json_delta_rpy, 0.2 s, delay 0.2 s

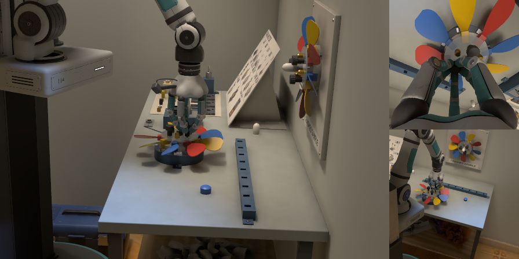R 483 90 99, 0 0 -100, -3 100 0, 17, tips 0 -15 147, 16 -5 147, 11 14 146, -9 14 148, -15 -4 147. Camera 1183 -1358 614, -40 86 -31, 90 43 3

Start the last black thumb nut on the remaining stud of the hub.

{"arm": {"position": {"x": -1.5, "y": 0.0, "z": -0.1}, "rotation": {"roll": 0.4, "pitch": -0.2, "yaw": -22.9}, "grip": 0.02, "middle": {"middle_x": -1.6, "middle_y": 0.6, "middle_z": 0.8}, "little": {"little_x": 0.3, "little_y": -1.6, "little_z": 0.7}}}
